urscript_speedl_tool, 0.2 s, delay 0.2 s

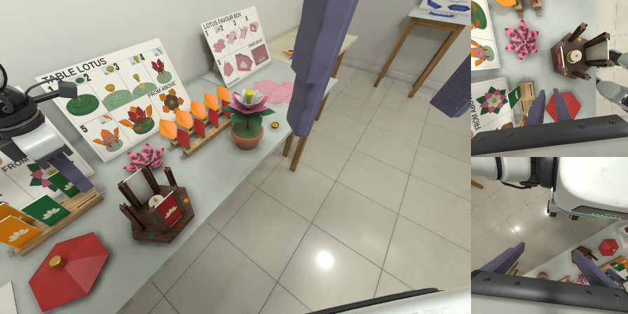R 119 95 139, 0 100 0, -98 0 -18, 128. L -346 376 257, 0 100 1, 80 0 -60, 22. Base. Camera 543, 0 75 66, 100 0 0

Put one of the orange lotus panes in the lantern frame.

speedl(in_tool([0.000, 0.000, 0.000, 0.00, 0.00, 0.00]), a=5) # right
rq_move(0) # right
speedl(in_tool([-0.260, -0.143, 0.000, -0.01, -0.01, 0.06]), a=5) # left
rq_move(212) # left
set_base([0.000, 0.000, 0.00])
